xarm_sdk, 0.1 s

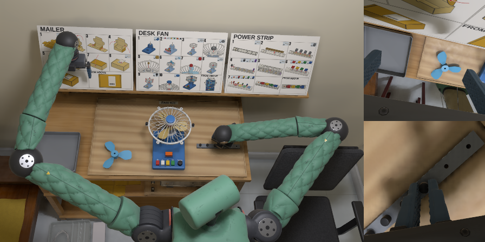R 572 -138 48, 27 -16 -95, -50 -86 0, 12. L 706 585 429, 0 0 -100, 0 -100 0, 110. Camera -361 220 1762, 53 -7 -85, -2 -100 7
right.set_servo_cartesian([572.2, -137.7, 48.5, 179.9, -18.1, -30.3])
right.set_gripper_position(94)
left.set_servo_cartesian([706.2, 585.2, 429.4, 179.9, 0.1, 0.0])
left.set_gripper_position(850)

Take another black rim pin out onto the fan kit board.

right.set_servo_cartesian([571.9, -137.5, 39.3, 180.0, -18.1, -30.3])
right.set_gripper_position(2)
left.set_servo_cartesian([706.3, 585.1, 429.4, 179.9, 0.0, 0.0])
